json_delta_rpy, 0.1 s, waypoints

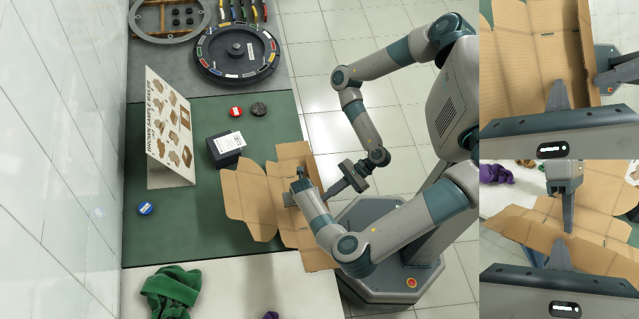R 418 68 865, 72 37 -58, 46 -89 0, 0. L 507 83 838, -9 -27 -96, -98 -15 14, 0. Base. Camera 716 865 2399, 1 -53 -85, -100 -2 0

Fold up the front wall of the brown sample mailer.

{"right": {"position": {"x": 12.4, "y": 2.0, "z": -7.4}, "rotation": {"roll": 0.1, "pitch": -0.4, "yaw": 0.0}}, "left": {"position": {"x": -2.9, "y": 0.2, "z": -4.3}, "rotation": {"roll": -0.2, "pitch": 0.5, "yaw": -0.1}}, "base": {"forward": 0.5, "left": 0.2, "turn_left": 0.0}}
